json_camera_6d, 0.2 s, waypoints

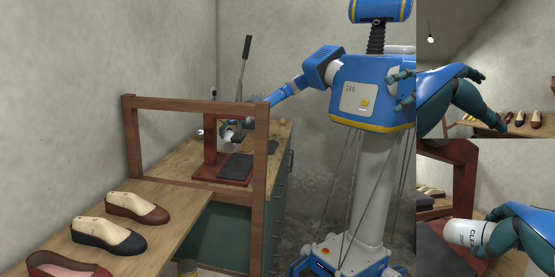R 110 -6 1607, -26 90 -34, -95 -30 -9, 52, tips 15 13 124, 22 81 126, 4 80 125. L 511 -120 854, -84 43 32, 53 61 59, 96, tips 15 12 123, 21 -106 124, 4 -106 125. Base. Camera 632, -1 -95 -32
{"right": {"position": [0.110, -0.006, 1.607], "rotation": [0.181, -0.299, -0.937, -0.949, -0.304, -0.086], "gripper": 0.052, "thumb": [0.015, 0.013, 0.124], "index": [0.022, 0.081, 0.126], "middle": [0.004, 0.080, 0.125]}, "left": {"position": [0.511, -0.120, 0.854], "rotation": [-0.056, -0.668, 0.742, 0.532, 0.609, 0.588], "gripper": 0.096, "thumb": [0.015, 0.012, 0.123], "index": [0.021, -0.106, 0.124], "middle": [0.004, -0.106, 0.125]}, "base": [0.000, 0.000, 0.000]}

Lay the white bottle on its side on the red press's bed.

{"right": {"position": [0.130, 0.020, 1.571], "rotation": [-0.017, -0.418, -0.909, -0.969, -0.218, 0.118], "gripper": 0.037, "thumb": [0.015, 0.023, 0.123], "index": [0.021, 0.073, 0.125], "middle": [0.004, 0.076, 0.124]}, "left": {"position": [0.511, -0.120, 0.853], "rotation": [-0.056, -0.668, 0.742, 0.532, 0.609, 0.589], "gripper": 0.096, "thumb": [0.015, 0.012, 0.123], "index": [0.021, -0.106, 0.124], "middle": [0.004, -0.106, 0.125]}, "base": [0.000, 0.000, 0.000]}
